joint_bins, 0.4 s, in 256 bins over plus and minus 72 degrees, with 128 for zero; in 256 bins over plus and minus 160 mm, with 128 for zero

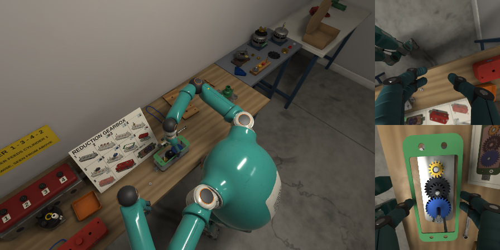R joints 123 43 -77 114 -78 86 -66, 383 4 90, -1 0 -100, 96 -28 -1, 89, tips 0 -56 145, 12 50 146, -12 50 146. L joints 135 125 -82 131 -63 105 89, 297 397 198, -1 0 -100, 62 78 -1, 40, tips 0 29 145, 12 -28 147, -12 -28 146. Torso joints 387. Base. Camera 10 514 1195, 28 -52 -81, -87 -50 2

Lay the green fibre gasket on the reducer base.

127 127 127 127 127 127 128 149 128 128 128 128 128 128 128 128 128 128 128 128 128 128 128 128 81 128 128 128 128 128 128 128 128 128 128 128 128 128
